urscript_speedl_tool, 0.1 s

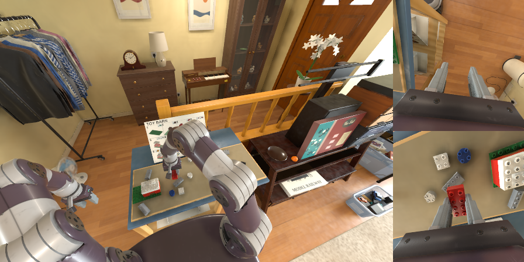R -130 715 393, 0 100 1, -98 1 -18, 30. L -540 722 233, 1 100 -1, -95 0 -32, 44. Base. Camera 821, 0 69 73, 100 0 0

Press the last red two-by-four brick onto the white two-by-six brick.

speedl(in_tool([0.048, 0.270, -0.041, -0.02, 0.03, -0.27]), a=5) # right
rq_move(199) # right
speedl(in_tool([0.000, 0.000, 0.000, 0.00, 0.00, 0.00]), a=5) # left
rq_move(134) # left
set_base([0.000, 0.000, 0.00])
